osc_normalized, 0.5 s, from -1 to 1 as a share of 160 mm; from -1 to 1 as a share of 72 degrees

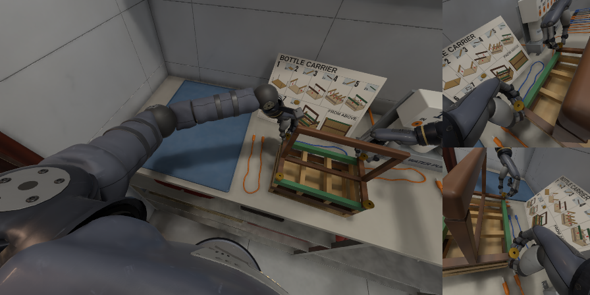R 614 -295 137, -25 11 -96, 43 90 -1, 19, tips 15 29 124, 24 63 125, 6 63 125, -10 40 63, -21 39 57. L 593 -27 138, -13 -24 -96, -88 48 0, 18, tips 16 -29 124, 24 -63 126, 6 -62 125, -10 -40 64, -21 -40 58. Base. Head 25 55. Camera 116 31 642, 52 24 -82, 42 -91 0

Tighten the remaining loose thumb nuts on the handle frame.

[-0.010, -0.005, -0.005, -0.001, -0.009, -0.593, 0.91, 0.005, 0.023, -0.004, -0.001, -0.016, -0.005, 0.001, -0.008, 0.002, 0.001, -0.001, -0.028, 0.002, 0.001, -0.018, 0.011, -0.008, -0.004, 0.004, 0.001, -0.588, 0.94, 0.000, 0.000, 0.000, 0.001, 0.007, -0.005, 0.000, 0.000, 0.000, 0.001, -0.001, -0.022, 0.005, -0.007, -0.014, 0.000, 0.000, 0.000, 0.000, 0.000]
